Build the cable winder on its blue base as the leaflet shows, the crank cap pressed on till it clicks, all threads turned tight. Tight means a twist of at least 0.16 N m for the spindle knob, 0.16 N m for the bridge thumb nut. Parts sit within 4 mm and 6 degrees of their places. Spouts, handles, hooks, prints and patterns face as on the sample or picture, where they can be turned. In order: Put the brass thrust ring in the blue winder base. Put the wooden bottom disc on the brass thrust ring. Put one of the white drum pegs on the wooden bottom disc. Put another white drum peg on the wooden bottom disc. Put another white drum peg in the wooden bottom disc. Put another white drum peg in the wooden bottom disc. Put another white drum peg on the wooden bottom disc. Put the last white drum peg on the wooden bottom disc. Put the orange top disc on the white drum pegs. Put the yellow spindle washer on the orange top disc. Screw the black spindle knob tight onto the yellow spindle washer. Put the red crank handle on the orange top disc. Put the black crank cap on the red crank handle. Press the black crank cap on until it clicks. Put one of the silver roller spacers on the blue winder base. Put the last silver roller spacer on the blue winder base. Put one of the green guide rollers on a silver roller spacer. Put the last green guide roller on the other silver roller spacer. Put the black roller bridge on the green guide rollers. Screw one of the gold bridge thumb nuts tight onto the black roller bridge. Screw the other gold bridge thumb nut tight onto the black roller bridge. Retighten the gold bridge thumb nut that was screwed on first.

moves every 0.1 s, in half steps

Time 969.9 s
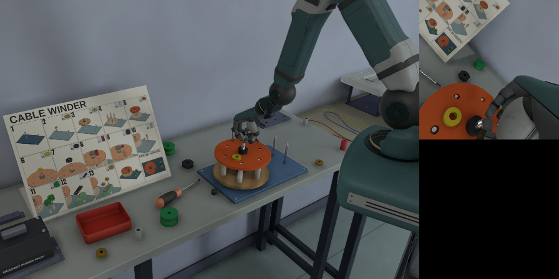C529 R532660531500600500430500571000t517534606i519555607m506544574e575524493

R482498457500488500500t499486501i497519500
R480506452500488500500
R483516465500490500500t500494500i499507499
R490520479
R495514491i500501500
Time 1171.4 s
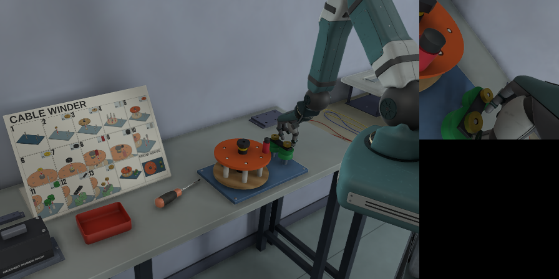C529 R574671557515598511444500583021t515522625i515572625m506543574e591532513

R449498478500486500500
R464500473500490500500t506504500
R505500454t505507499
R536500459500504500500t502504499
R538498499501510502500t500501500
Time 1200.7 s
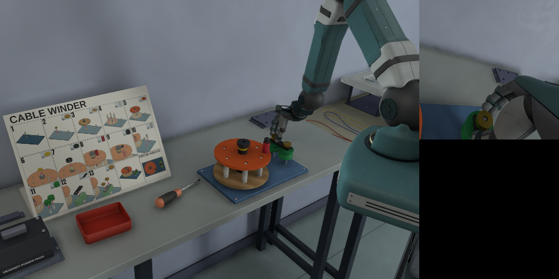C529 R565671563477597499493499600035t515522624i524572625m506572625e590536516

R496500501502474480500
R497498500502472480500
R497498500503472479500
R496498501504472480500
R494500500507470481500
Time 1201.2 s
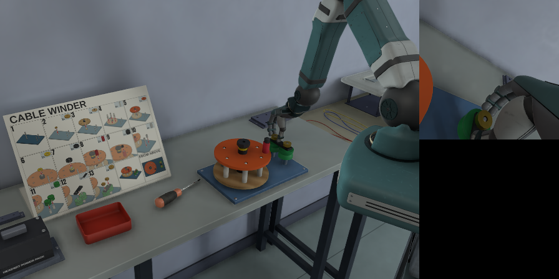C529 R565671564494600498471500596035t515522624i524572625m506572625e589534515

R496500498509470482500
R496500498509472482500
R496500498509472482500
R497500497509472482500
R497500497510472484500
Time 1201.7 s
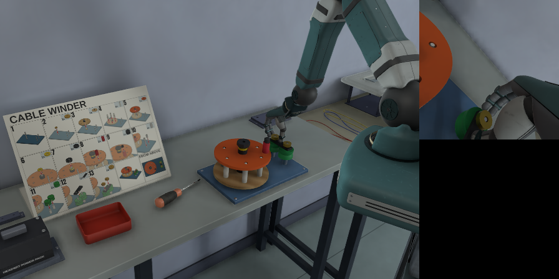C529 R564671563512599508444500583035t515522624i524572625m506572625e588534514

R497500497511474485500
R497500497512476487500
R497500497506486492500
hold
R500500500500500500500
hold
Rt500505500i500495500m500495500
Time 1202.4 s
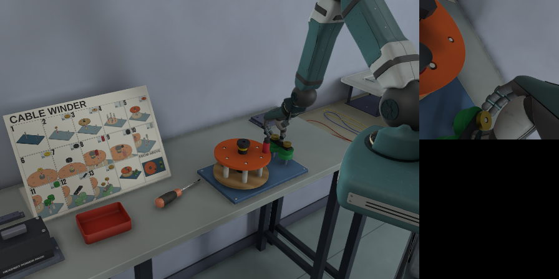C529 R564671563518597516433500574035t515522624i524572625m506572625e587534514

hold
Ri500495500m500495500
Rt500504500i500498500m500499500
Rt499504500i500501500
Rt499504500i500501500
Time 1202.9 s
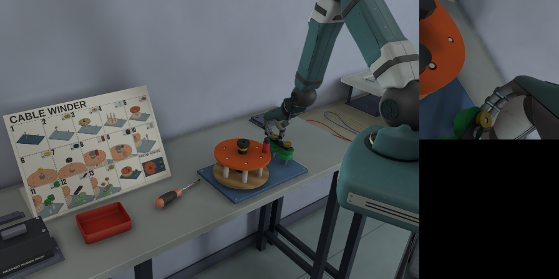C529 R564671563518597516433500574025t515528624i524568626m507568626e587534514

Rt500504500
Rt501510497i499493498m500493497
Rt502522492i498487496m499487495
Rt504531487i498483495m499482493
Rt503527489i498486496m499485494
Rt502520493i498490498m500489496
hold
Ri498490497
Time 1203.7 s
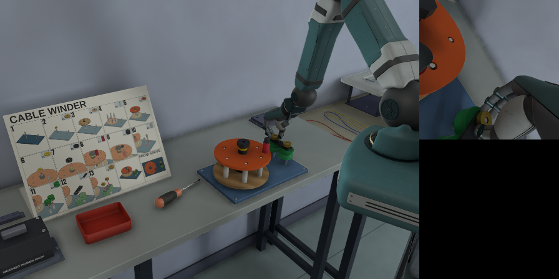C529 R564671563518597516433500574020t515531624i524565625m506566625e587534514

hold
R501500502500502500500
R501500502495510507500
R503500503491520511500
R503500503489524515500
R503498503489526515500t504524491i498489497m500487495
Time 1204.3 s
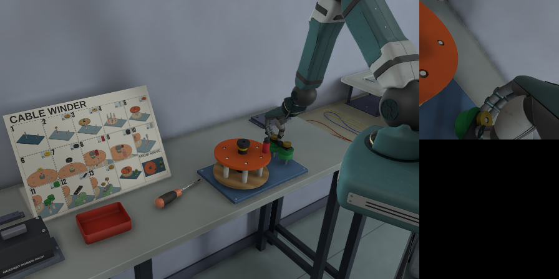C529 R564671563513599509442500582020t513531624i524565625m506566625e587534514

R505498503490528516500t505527489i498487496m499486494
R505500503491530518500t507530487i498486495m499484493
R505500503491530518500t508530487
R505498503491530518500i497486495m500485494
R505498503493528519500t511529487
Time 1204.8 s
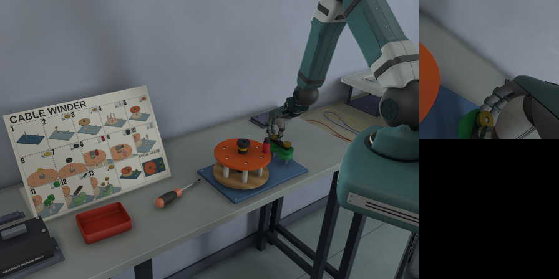C529 R564671563497600499465500594018t509532623i525564625m506566625e589534515

R507500502494528518500
R507500502496528520500
R506500500496528520500t514529487
R506500500496528520500
R507500499498526520500t517529487i497486495m498484493
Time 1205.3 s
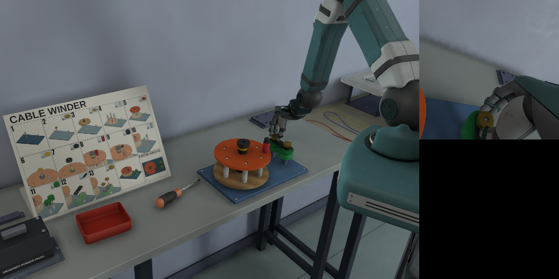C529 R564671563479598498490500599017t507533622i524564625m507567625e590535516

R507502499500524518500
R507502499499522517500
R506502500499516511500t520529488
hold
Rt521528488i496484494
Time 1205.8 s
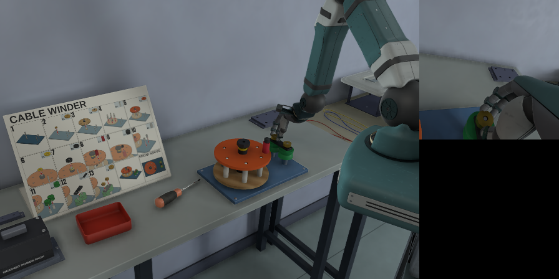C529 R565671563468595502504500600016t507534622i525565625m505566624e590536517

hold
R500500500500500500500t522528487i496483493m501485494
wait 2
Rt523528487i496481493
Rt519524490i497484495m500487496
Rt509510497i498493498m500494498
Rt500499500i500501500m500501500
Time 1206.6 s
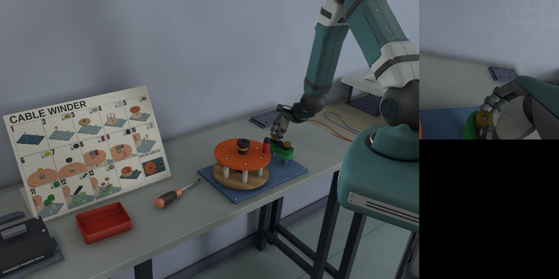C529 R565671563468595501504500600017t508534622i525566625m506566625e590536517

Rt500497500i500503500m500502500
Rt501495500i500505500m500504500
Rt505490501i499507500m501506500
Rt508489502i499505500m501507500
Rt507492502i499501500m501503500
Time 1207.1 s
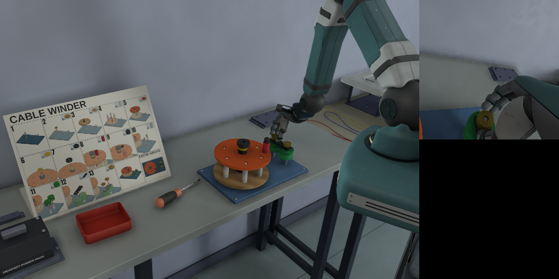C529 R564671563468595502504500600034t511524623i525574625m506574625e590536517

Rt506495502i499498500m500499501
Rt502499501
Rt500501500m500498500
hold
hold
R498484501500496497500t500491500i500510500m500510500
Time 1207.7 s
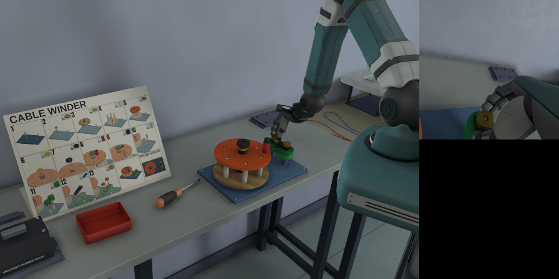C529 R564671563468595502504500600036t515521624i524572625m506572625e590536517

R498468501499492493500t500483500i500517500m500517500
R498450501500486487500
R498438501500482484500
R497426500500476482500i500503500
R494420500502474480500
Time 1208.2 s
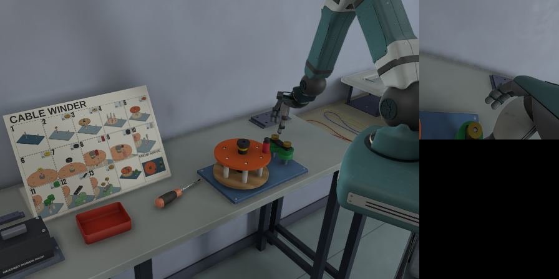C529 R564657564479598498490500600069t515505624i524589625m506589625e593525506

R494418500503472479500
R494420500504472480500
R494430500504474483500
R497442500504478486500
R497456500502484490500
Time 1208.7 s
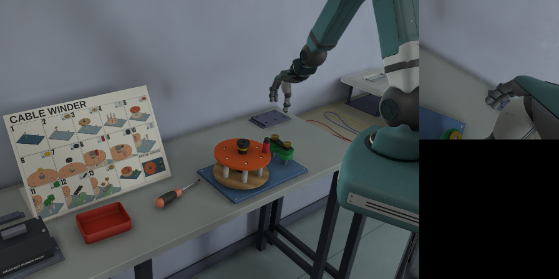C529 R564638563496600499467500594070t515504624i524589626m506589625e599514491

R497470500502490493500
R498482501502494496500
R498492501500496497500
hold
hold
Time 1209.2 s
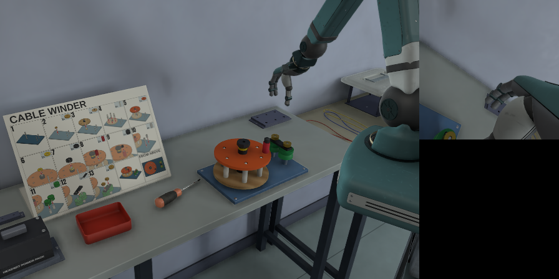C529 R564633563500600500461500592070t515504624i524589626m506589625e600512487

hold
hold
hold
hold
hold
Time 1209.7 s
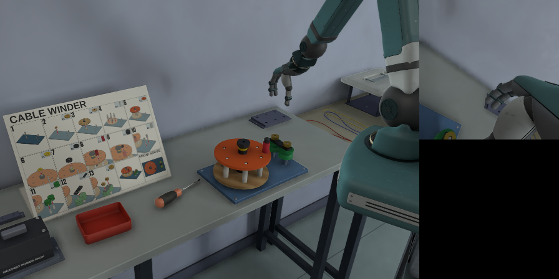C529 R564633564500600500461500592070t515504624i524589626m506589625e600512487

hold
hold
hold
hold
hold
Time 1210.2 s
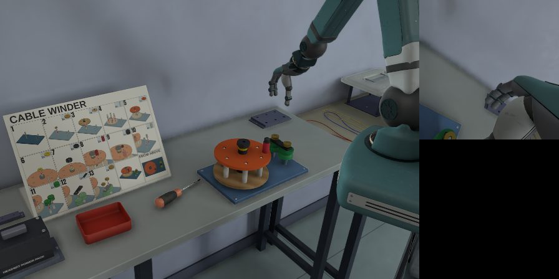C529 R564633563500600500461500592070t515504624i524589626m506589625e600512487

done
